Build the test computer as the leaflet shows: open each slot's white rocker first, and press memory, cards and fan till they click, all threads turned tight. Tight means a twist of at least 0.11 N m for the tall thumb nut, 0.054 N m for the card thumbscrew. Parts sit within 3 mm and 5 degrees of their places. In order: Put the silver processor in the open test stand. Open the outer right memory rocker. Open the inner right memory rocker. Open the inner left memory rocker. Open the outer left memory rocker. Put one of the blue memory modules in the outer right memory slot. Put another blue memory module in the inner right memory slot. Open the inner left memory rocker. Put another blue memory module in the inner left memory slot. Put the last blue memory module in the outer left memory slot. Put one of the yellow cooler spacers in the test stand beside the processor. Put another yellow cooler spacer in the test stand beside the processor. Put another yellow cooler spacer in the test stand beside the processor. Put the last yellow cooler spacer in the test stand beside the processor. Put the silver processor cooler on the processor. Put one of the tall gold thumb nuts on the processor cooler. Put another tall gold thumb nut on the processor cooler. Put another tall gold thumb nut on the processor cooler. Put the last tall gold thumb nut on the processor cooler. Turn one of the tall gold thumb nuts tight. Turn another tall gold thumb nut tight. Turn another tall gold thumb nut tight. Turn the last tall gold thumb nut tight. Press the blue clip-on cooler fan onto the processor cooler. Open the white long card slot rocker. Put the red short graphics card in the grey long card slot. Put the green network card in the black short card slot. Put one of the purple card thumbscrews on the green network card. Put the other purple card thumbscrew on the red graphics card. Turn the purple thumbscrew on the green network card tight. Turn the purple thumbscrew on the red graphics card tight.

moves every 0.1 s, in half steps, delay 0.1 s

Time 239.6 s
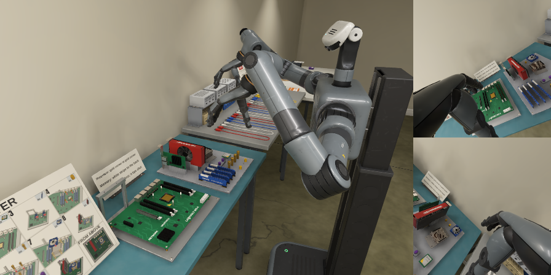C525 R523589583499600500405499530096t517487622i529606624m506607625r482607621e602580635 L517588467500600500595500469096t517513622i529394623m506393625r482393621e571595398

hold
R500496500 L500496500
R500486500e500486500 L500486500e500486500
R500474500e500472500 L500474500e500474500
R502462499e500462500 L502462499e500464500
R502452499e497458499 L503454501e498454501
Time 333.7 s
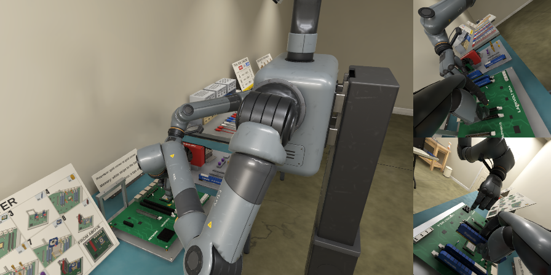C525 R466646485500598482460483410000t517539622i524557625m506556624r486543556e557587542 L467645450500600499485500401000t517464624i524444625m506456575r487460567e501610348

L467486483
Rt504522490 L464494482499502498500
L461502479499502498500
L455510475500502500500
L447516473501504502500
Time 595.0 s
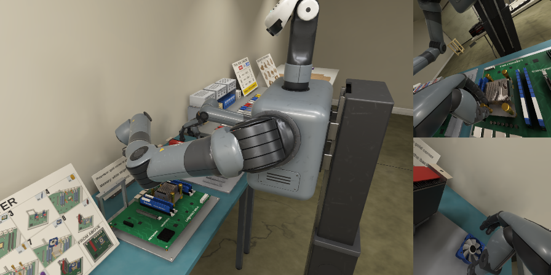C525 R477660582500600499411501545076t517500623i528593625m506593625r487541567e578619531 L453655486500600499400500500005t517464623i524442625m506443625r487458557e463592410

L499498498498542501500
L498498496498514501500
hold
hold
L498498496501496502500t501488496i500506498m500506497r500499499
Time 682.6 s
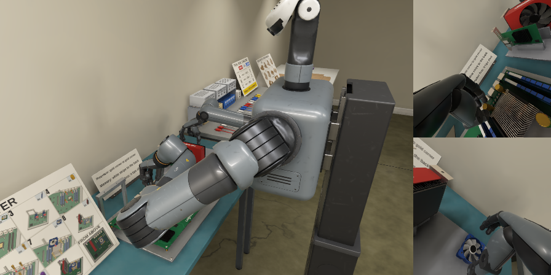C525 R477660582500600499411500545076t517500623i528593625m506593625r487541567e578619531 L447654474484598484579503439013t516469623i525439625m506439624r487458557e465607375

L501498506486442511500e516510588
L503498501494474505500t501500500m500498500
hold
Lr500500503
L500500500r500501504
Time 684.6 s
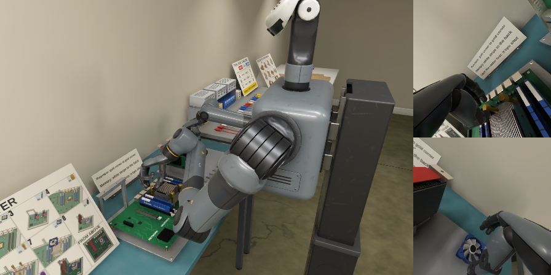C525 R477660582500600499411500545076t517500623i528593625m506593625r487541567e578619531 L448654475485594469597508478018t517470623i525436625m506436624r487460566e490628396

L504500500t500498500i500503500m500502500
L505502502t500496500i500505500m500505500
L505502502
L503502501500504500500t500497500i500505500m500505500
L502502499499512498500t501497500i500501500m500505500
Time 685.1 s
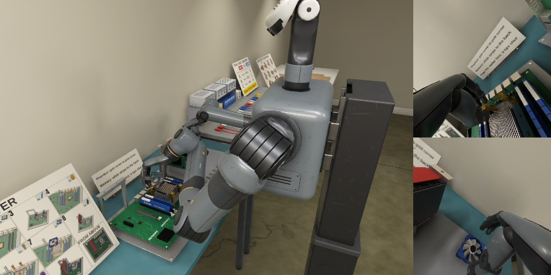C525 R477660582500600499411500545076t517500623i528593625m506593625r487541567e578619531 L448654475485594469597508478011t516468623i525440625m506440624r487460566e490628396

L501502497499524498500t501497500m500505500
L503502496500542500500t501500500i500502499m500501499
L502502495500560500500t501491497i499508498m500504497r500500499
L504504494500568500500t502480493i499513496m500509495r500500497
L504504494501570497500t502474489i499516494m500512494e472482416
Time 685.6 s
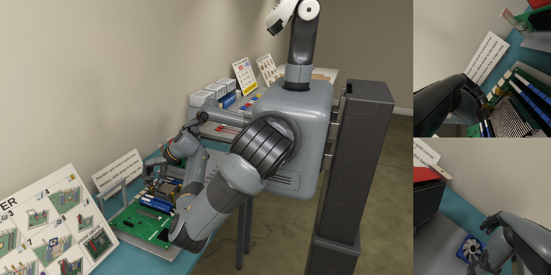C525 R477660582500600499411500545076t517500623i528593625m506593625r487541567e578619531 L449654475477594474585507448007t517466623i525441625m506443624r487460566e487628386

L502502495501570497500r500500497
L501502493499570498500t502475489i499516494m500511495r500500497
L501504493499570498500r500500497
L499504494499570498500r500500497
L499504494499570498500t501476489i499516493r500500497
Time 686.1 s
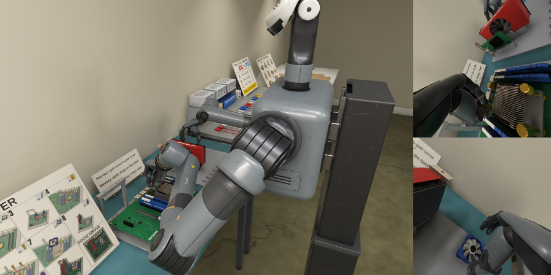C525 R477660582500600499411500545076t517500623i528593625m506593625r487541567e578619531 L449654474467594493536506407003t518463623i524442625m506445623r487460561e479621366

L499504494499570498500e449428456
L499506494499570498500
L499506494499570498500t498476490i499517493m500507497r500499498
L498506492499570498500
L496506493498568496500
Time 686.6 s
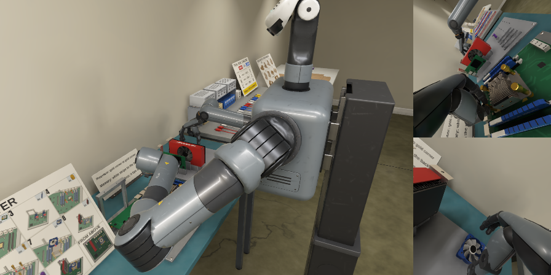C525 R477660582500600499411500545076t517500623i528593625m506593625r487541567e578619531 L448654473469594514472505404001t521462622i524442625m506448622r487460558e466602356

L497506495498560496500t495478490m500505498r500498499
L498506496499550498500
L501506497497530499500t493479490i498519492
hold
hold
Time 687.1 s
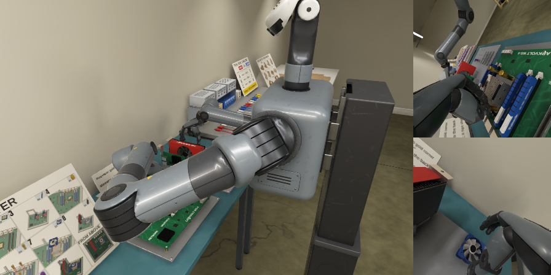C525 R477660582500600499411500545076t517500623i528593625m506593625r487541567e578619531 L447654473480594527431506428000t522461622i525441625m506449622r486457556e459590360

L502506499499502498500t493484493i499515494m500503499
Lt498495498i500505498m500501499
Lt500501500i500499500m500499500
Lt500501500i500499500m500498500
Lt499502500i500499500m500497501
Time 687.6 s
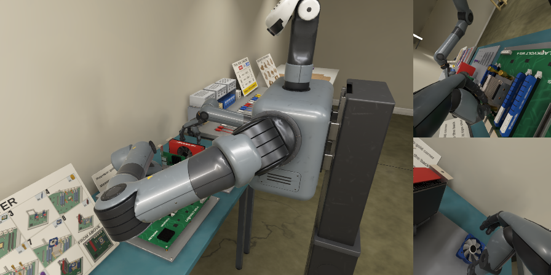C525 R477660582500600499411500545076t517500623i528593625m506593625r487541567e578619531 L447654473481594527430506429001t523461622i525439625m506449622r486457556e459590361

Lt499502500i500498500m500496501
Lt498506500i500495499m500490501r500501502
L504504498t495508501m500487503r500501505
Lt495506501i500498499m500485504r500503506
Li500501500m500485505r500502507
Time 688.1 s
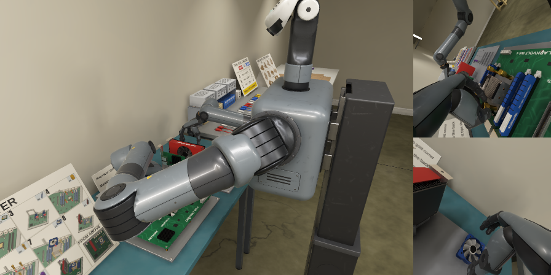C525 R477660582500600499411501545076t517500623i528593625m506593625r487541567e578619531 L447655473481594527430506429015t520469623i525434625m506441621r487458559e459590361

L502498499m500492503r500501505
L502486499498498501500m500501500r500500504
L502472499500494500500t499500500i500501500m500505499
L507472501504478498500m500505499
L512482501505462497500
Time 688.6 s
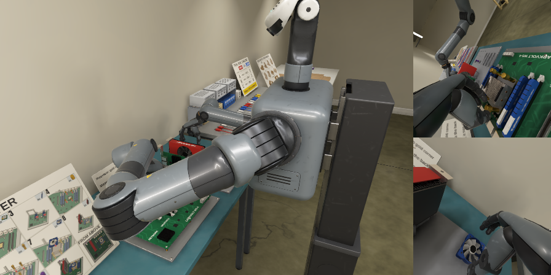C525 R477660582500600499411501545076t517500623i528593625m506593625r487541567e578619531 L448651473480595526433506426019t517471623i525436625m506434625r487460566e458588360

L514488502506458499500
L514488502506458499500
L520492504507456496500
L522494505506454495500
L520496504506456495500
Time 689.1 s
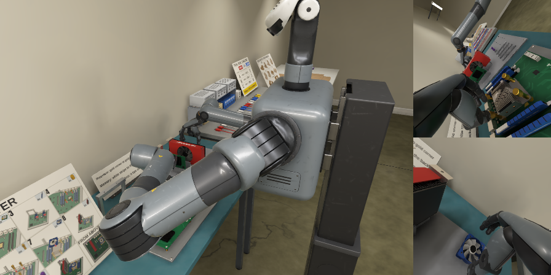C525 R477660582500600499411501545076t517500623i528593625m506593625r487541567e578619531 L452648473473594521468512406018t517471623i525436625m506436624r487460566e463594353

L517496503505458497500
L520496504505456497500
L522496505506452495500
L520498504505454493500
L518498505504456494500
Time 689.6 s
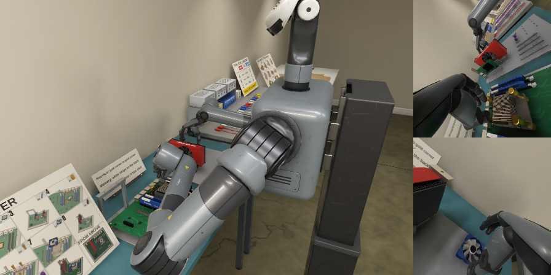C525 R477660582500600499411500545076t517500623i528593625m506593625r487541567e578619531 L458647474470595514510518402018t517471623i525436625m506436624r487460566e475612354

L522500505505452493500
L524500504505448491500
L521500503505452491500
L520500504503458492500
L520500504502456490500
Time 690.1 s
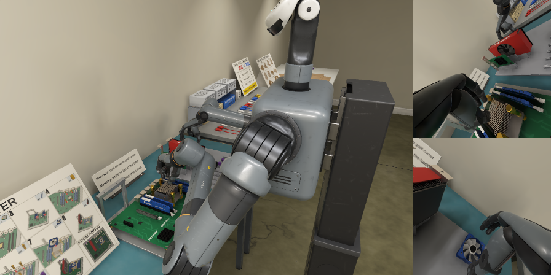C525 R477660582500600499411500545076t517500623i528593625m506593625r487541567e578619531 L463646475474596506553520417018t517471623i525436625m506436624r487460566e488626363

L521500506504452489500
L520502504504456489500
L517502503502462490500
L517502503501458488500
L520504504502454486500
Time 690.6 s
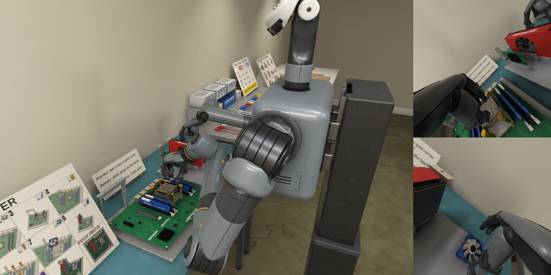C525 R477660582500600499411500545076t517500623i528593625m506593625r487541567e578619531 L469646475482598500583515446018t517471623i525436625m506436624r487460566e498634376

L517506503503458488500
L512506503503462488500
L512510503502458486500e528504544
L512514503504454485500e531502545
L509524500501468488500
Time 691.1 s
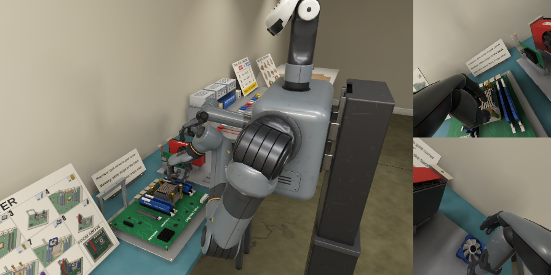C525 R477660582500600499411500545076t517500623i528593625m506593625r487541567e578619531 L473648476496600499599504485018t517471623i525436625m506436624r487460566e507636389

L504530500500486496500
L502522499
L499508498500500500500
hold
hold
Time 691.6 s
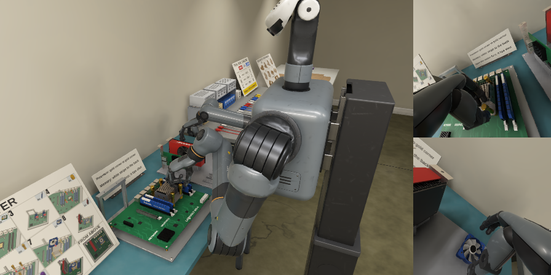C525 R477660582500600499411500545076t517500623i528593625m506593625r487541567e578619531 L474653476500600499600500496018t517471623i525436625m506436624r487460566e511637392

hold
L501502502t500497500i500505500m500505500
hold
L500504500500502500500t500497500i500505500m500505500
L500504500500504500500t500497500i499505500m500505500
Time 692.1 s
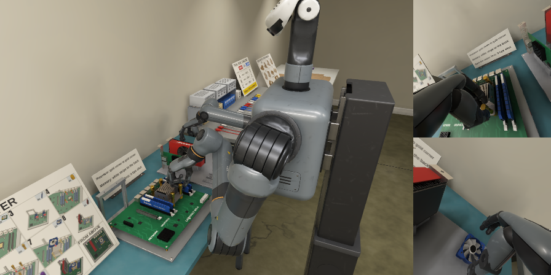C525 R477660582500600499411500545076t517500623i528593625m506593625r487541567e578619531 L474653477500600499600500496012t517468623i525440625m506440625r487460566e511637392

L500504500500506500500t500497500i499505500m500505500
L502502499500510500500t500497501i500500499m500500499
L502500499500518500500t500497499i500503499m500502499
L502500499500530500500t501492497i500506498m500504498r500500498
L501502497500560500500t501487495i499509497m500508497r500500497
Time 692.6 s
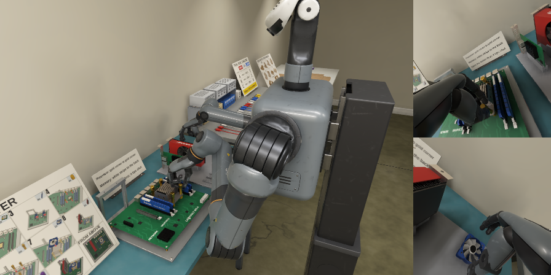C525 R477660582500600499411500545076t517500623i528593625m506593625r487541567e578619531 L474654477500600499599500484008t517466624i524442625m506442625r487460566e510637390

L501502497499590498500i499509497e447490419
L501500497501604497500t501487496r500500497
L501500497501608497500r500500497
L500500496500608500500
L500500496500608500500r500500497
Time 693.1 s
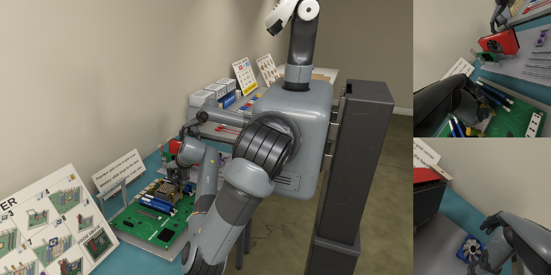C525 R477660582500600499411500545076t517500623i528593625m506593624r487541567e578620531 L475654476500600498551499414005t517465623i524444625m506443624r487460562e497633372

L498500496501608497500
L498502496501606497500
L498502496499606498500r500499498
L496502497499608498500e432442544
L496500497499608498500
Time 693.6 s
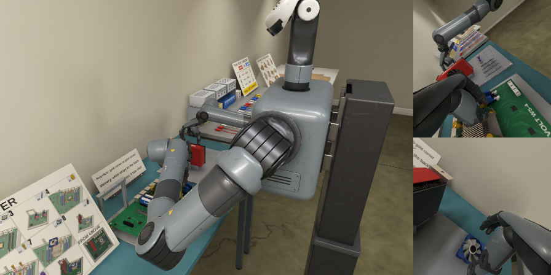C525 R477660582500600499411500545076t517500623i528593625m506593625r487541567e578619531 L474655475499600499454498411005t517465623i524444625m506443624r487459558e474617367

L496500497499608498500r500499499
L497500499497608499500
L497500499497608499500
L497500499497608499500
L498500501497608499500r500499499e492452597
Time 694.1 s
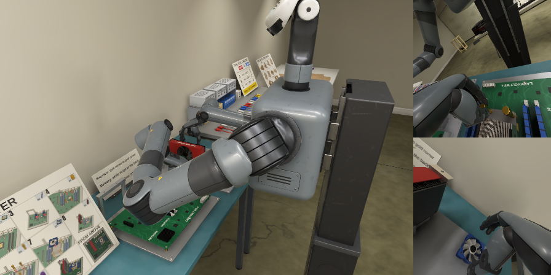C525 R477660582500600499411500545076t517500623i528593625m506593625r487541567e578619531 L474655475499600499400499493005t517465623i524444625m506443624r487458557e463605388

L499500503500608500500e485422592
L501500502500604500500e485400588
L501500502498592501500e495404576
L501498502498576501500e504428558
L500498500500544500500
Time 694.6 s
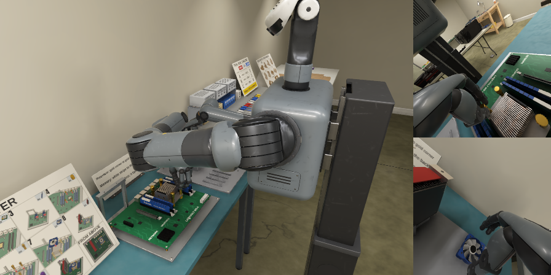C525 R477660582500600499411501545076t517500623i528593625m506593625r487541567e578619531 L473654475499600499436501577005t517465623i524444625m506443624r486457556e461584412

hold
L500500500500502500500
hold
hold
L500500500500498500500t500490497i500505498m500504498
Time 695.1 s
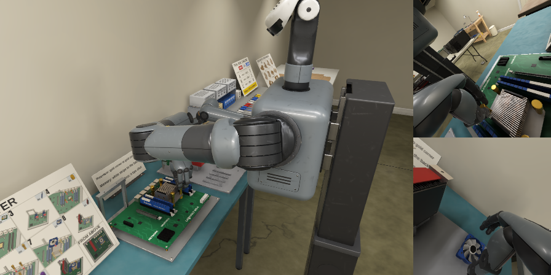C525 R477660582500600499411500545076t517500623i528593625m506593625r487541567e578619531 L473654475499600498446501584005t517465623i524444625m506443624r486457556e462580416

L499500498500496500500t500497499i500502499m500502499
L499498498500494500500t500501500i500499500m500499500
L499496498500490500500t500501500i500499500m500499500
L499496498501482502500t500502500i500498500m500498500e494494492
L500496500503470501500t500502500i500498500m500498500
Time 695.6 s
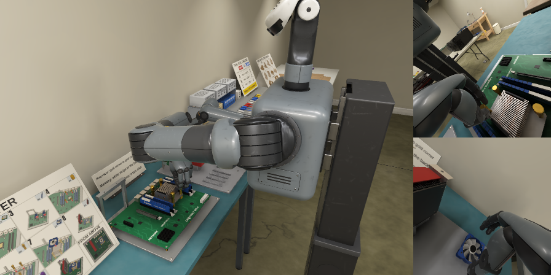C525 R477660582500600499411500545076t517500623i528593625m506593625r487541567e578619531 L473654475499600498441501580009t517468623i524442625m506441625r486457556e461580415

L500496500502440499500t500504500i500496500m500496500
L499498498500410500500t500502500e476506443
L498500496500396500500t501500500i500497500m500497500r500500501
L501500497502392499500t500499500i500497500m500498500r500501505
L503500496502392499500e479502401
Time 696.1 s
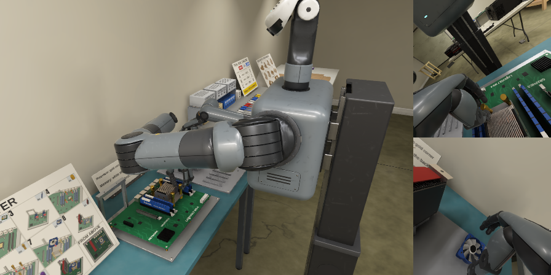C525 R477660582500600499411501545076t517500623i528593625m506593625r487541567e578619531 L473654475499600498402499521016t517470623i525438625m506437625r486457557e456581403

L503500496502392499500t499500500r500501505
L502500499502392499500t500501500r500501505
L502500499502394499500r500501505e496480413
L502500499503402501500r500501504
L504500500503412501500e506496439
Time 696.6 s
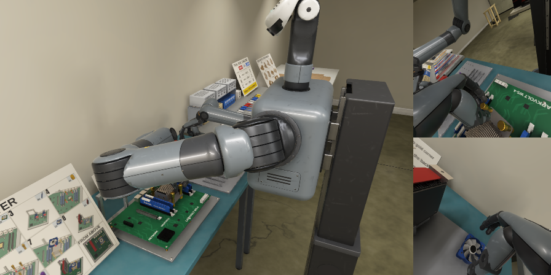C525 R477660582500600499411500545076t517500623i528593625m506593625r487541567e578619531 L473654475499600497430497429018t517470623i525436625m506436625r487459565e453579378

L504500500502418499500e517538443
L504500500503418501500
L503500501503416501500
L504498503503408501500
L504500503501400502500
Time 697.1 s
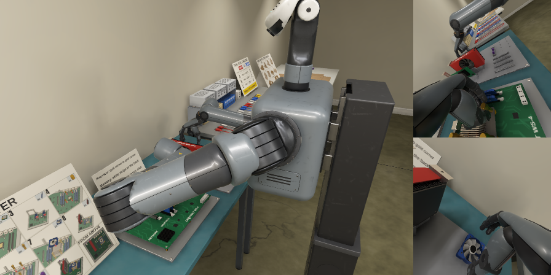C525 R477660582500600499411500545076t517500623i528593625m506593625r487541567e578620531 L473654475500600498502498400018t517471623i525436625m506436625r487460567e457588364

L502498504502394504500
L500498504502392504500
L500500504502390504500e545576574
L500500504499392503500e538556591
L502498504499404503500
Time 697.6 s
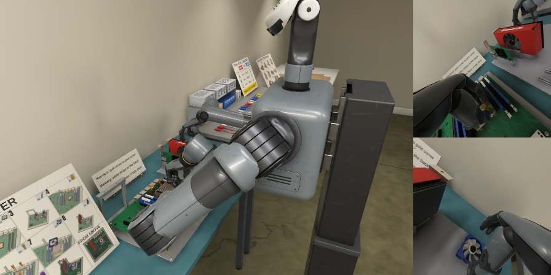C525 R477660582500600499411500545076t517500623i528593625m506593625r487541567e578619531 L474654476501600499586499448018t517471623i525436625m506436625r487460567e469612373

L501498502499418503500
L502500499499448503500
L502500499498480501500
L500500500498496501500
hold
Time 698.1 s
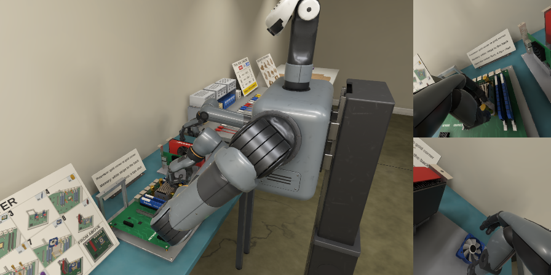C525 R477660582500600499411500545076t517500623i528593625m506593624r487541567e578619531 L474653476500600499600500496018t517471623i525436625m506436625r487460567e478621388

Lt500499500i500502500m500502500
Lt500496500i499506500m500505500
L502502499m500505500
L500504500500502500500t500496500i499506500m500505500
L499504498500504500500t500496500i499506500m500505500
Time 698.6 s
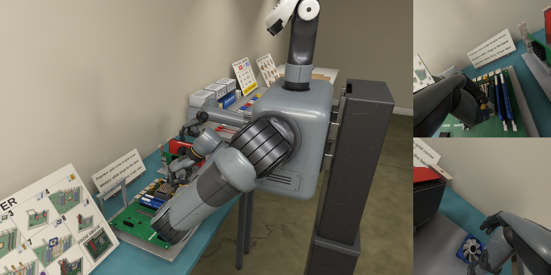C525 R477660582500600499411500545076t517500623i528593625m506593625r487541567e578619531 L474654476499600499600500496010t517467623i525441625m506441625r487460567e478621389

L499502498500506500500t500501500i500501500m500503500e490492494
L502502499500508500500t500496498i500503498m500502498r500500499
L502502499500514500500t501489496i500506497m500504497r500500497
L502500499500526500500t501484495i499508497m500506497
L501500497500554500500t501486496m500506497r500500497
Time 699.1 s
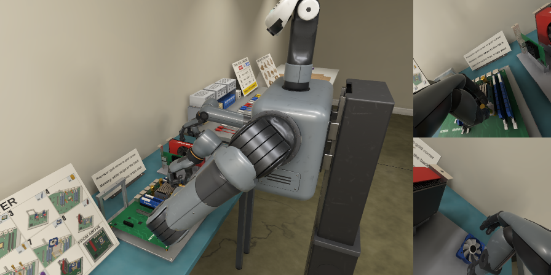C525 R477660582500600499411501545076t517500623i528593625m506593625r487541567e578619531 L474654476499600499599501486006t518466623i524443625m506443624r487460565e476620387

L499500498500586500500r500500497e452450425
L498500496499604498500m500506497r500500497
L498500496499608498500r500500497e454426420
L498500496500608500500r500500497
L498500496502606499500e459410458
